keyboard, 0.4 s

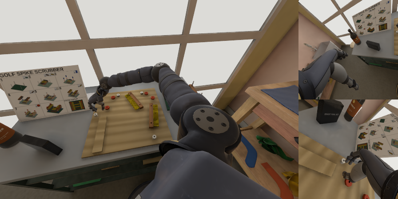R -341 527 445, 1 100 0, -100 1 -9, 31, tips 15 24 124, 24 69 126, 6 70 125, -10 40 66, -22 39 60. L -463 138 -108, 0 100 0, 79 0 -61, 96, tips 15 12 123, 21 -106 124, 4 -106 125, -13 -107 122, -28 -104 102. Base. Head -52 44. Camera 600, 0 70 71, 100 0 0

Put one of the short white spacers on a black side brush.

R> a32 f18 s10
